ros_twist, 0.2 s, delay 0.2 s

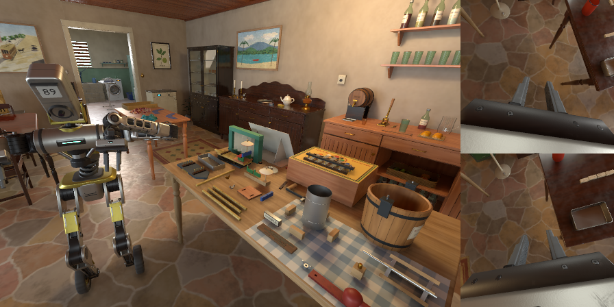R 423 -184 319, 53 11 -84, 21 -98 0, 37. L 426 184 320, 53 -12 -84, -21 -98 0, 33. Base. Camera 1343 278 729, -83 40 -39, 43 90 2

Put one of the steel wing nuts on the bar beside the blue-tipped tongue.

right_twist: {linear: {x: 0.001, y: 0.004, z: 0.001}, angular: {x: 0.00, y: 0.00, z: 0.00}}
right_gripper: {position: 0.037}
left_twist: {linear: {x: -0.001, y: 0.003, z: 0.002}, angular: {x: 0.00, y: 0.00, z: 0.00}}
left_gripper: {position: 0.033}
cmd_vel: {linear: {x: 0.130, y: 0.005}, angular: {z: 0.37}}
